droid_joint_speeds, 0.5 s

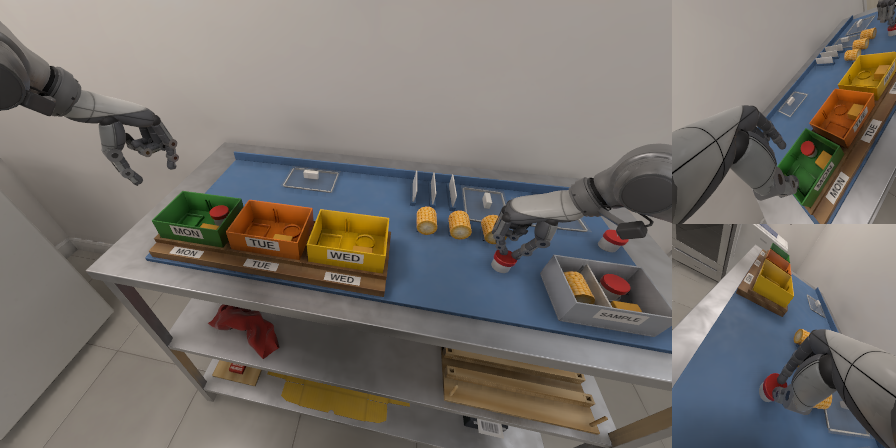R joints 30 86 -27 124 99 -57 -17, 529 -347 61, 0 -2 -100, 52 85 -1, 0, tips 16 37 133, 18 59 133, 7 47 79, -11 44 70. L joints 82 93 -68 122 99 -55 16, 584 326 214, 0 0 -100, -82 58 -1, 28, tips 14 -20 134, 16 -82 135, 7 -47 80, -11 -44 71. Torso joints 632. Base. Head 0 42. Camera 133 1 488, 74 0 -67, 0 -100 0

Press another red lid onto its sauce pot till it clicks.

[0.06, 0.06, 0.05, 0.03, 0.08, -0.07, 0.04, 0.81, -0.004, -0.017, 0.001, -0.004, 0.021, 0.000, 0.000, 0.000, 0.000, 0.000, 0.000, 0.000, 0.00, 0.02, 0.00, 0.02, 0.00, 0.01, 0.00, 0.73, 0.000, 0.000, 0.000, 0.000, 0.000, 0.000, 0.000, 0.000, 0.000, 0.000, 0.000, 0.000, 0.001, 0.000, 0.001, 0.002, 0.00, 0.00]
